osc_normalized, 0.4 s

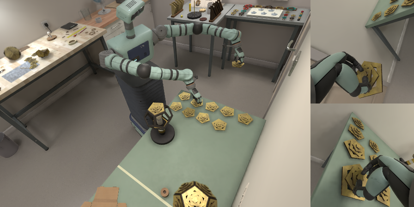R 590 99 16, 0 0 -100, 98 -20 0, 8, tips 15 24 90, 15 53 91, 5 37 59. L 592 538 95, 0 0 -100, -97 25 0, 7, tips 14 -25 90, 15 -52 92, 5 -37 56. Base. Camera 1138 -527 927, -60 33 -73, 62 77 -16

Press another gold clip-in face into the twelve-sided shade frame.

[-0.002, -0.001, 0.008, 0.000, 0.000, 0.000, 1.00, 0.000, 0.007, -0.001, 0.000, 0.000, 0.000, 0.000, 0.000, -0.008, 0.000, -0.014, 0.010, 0.000, 0.000, 0.000, 1.00, 0.000, 0.000, 0.000, 0.000, 0.000, 0.000, 0.000, 0.000, 0.000, 0.000, 0.000, 0.000]
